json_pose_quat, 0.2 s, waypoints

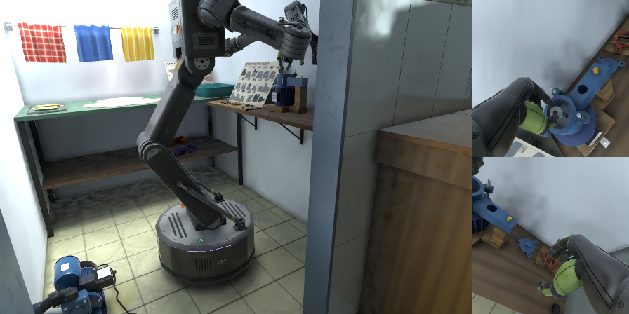R 473 -184 1019, 0 1 -100, 99 14 0, 56, tips 15 11 124, 21 82 126, 4 83 126, -13 83 122, -28 85 109. L 531 104 992, -1 1 -100, -98 20 1, 5, tips 15 -32 123, 16 -61 124, 7 -44 66, -10 -41 59, -22 -40 54. Base. Camera -329 -1296 1027, 35 88 -32, 93 -38 -3
{"right": {"position": [0.473, -0.184, 1.019], "rotation": [0.001, -0.655, -0.756, -0.003], "gripper": 0.056, "thumb": [0.015, 0.011, 0.124], "index": [0.021, 0.082, 0.126], "middle": [0.004, 0.083, 0.126], "ring": [-0.013, 0.083, 0.122], "little": [-0.028, 0.085, 0.109]}, "left": {"position": [0.531, 0.104, 0.992], "rotation": [0.002, 0.633, -0.774, -0.006], "gripper": 0.005, "thumb": [0.015, -0.032, 0.123], "index": [0.016, -0.061, 0.124], "middle": [0.007, -0.044, 0.066], "ring": [-0.010, -0.041, 0.059], "little": [-0.022, -0.040, 0.054]}, "base": [0.000, 0.000, 0.000]}

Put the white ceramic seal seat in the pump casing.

{"right": {"thumb": [0.015, 0.012, 0.124], "middle": [0.004, 0.082, 0.126], "little": [-0.028, 0.086, 0.110]}, "left": {"position": [0.531, 0.104, 0.984], "rotation": [0.001, 0.633, -0.774, -0.004], "gripper": 0.002, "thumb": [0.015, -0.034, 0.123], "index": [0.016, -0.058, 0.124], "ring": [-0.010, -0.041, 0.060], "little": [-0.021, -0.040, 0.054]}}
